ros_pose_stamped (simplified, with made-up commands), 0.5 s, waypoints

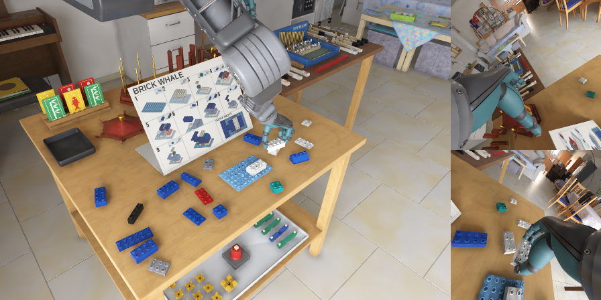R 337 -367 70, 0 0 -100, 98 -21 0, 61, tips 15 6 125, 24 82 125, 6 82 125, -10 41 61. L 457 -51 377, 0 0 -100, -100 0 0, 96, tips 15 12 123, 21 -106 124, 4 -106 125, -13 -107 122. Base. Camera -378 -931 747, 51 59 -62, 76 -65 0
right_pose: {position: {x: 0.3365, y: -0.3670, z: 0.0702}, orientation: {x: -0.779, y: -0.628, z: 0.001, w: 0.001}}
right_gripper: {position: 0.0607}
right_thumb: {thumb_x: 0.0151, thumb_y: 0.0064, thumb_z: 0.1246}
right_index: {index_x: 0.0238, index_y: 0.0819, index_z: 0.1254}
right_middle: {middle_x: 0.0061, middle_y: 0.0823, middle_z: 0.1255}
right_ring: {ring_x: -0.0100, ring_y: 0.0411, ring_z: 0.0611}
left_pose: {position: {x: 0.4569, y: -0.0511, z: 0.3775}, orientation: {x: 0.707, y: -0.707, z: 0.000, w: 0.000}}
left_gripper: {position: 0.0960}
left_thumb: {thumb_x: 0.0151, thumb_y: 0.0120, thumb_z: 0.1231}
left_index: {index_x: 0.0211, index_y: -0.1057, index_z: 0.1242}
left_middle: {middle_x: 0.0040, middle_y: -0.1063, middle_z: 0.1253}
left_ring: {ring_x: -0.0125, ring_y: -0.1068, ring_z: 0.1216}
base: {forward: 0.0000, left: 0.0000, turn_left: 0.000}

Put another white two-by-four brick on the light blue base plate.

right_pose: {position: {x: 0.2446, y: -0.3436, z: 0.0618}, orientation: {x: -0.704, y: -0.710, z: 0.002, w: 0.004}}
right_gripper: {position: 0.0462}
right_thumb: {thumb_x: 0.0152, thumb_y: 0.0104, thumb_z: 0.1247}
right_index: {index_x: 0.0236, index_y: 0.0796, index_z: 0.1254}
right_middle: {middle_x: 0.0061, middle_y: 0.0805, middle_z: 0.1253}
right_ring: {ring_x: -0.0100, ring_y: 0.0406, ring_z: 0.0616}
left_pose: {position: {x: 0.4571, y: -0.0511, z: 0.3777}, orientation: {x: 0.707, y: -0.707, z: 0.000, w: 0.000}}
base: {forward: -0.0001, left: 0.0000, turn_left: 0.000}
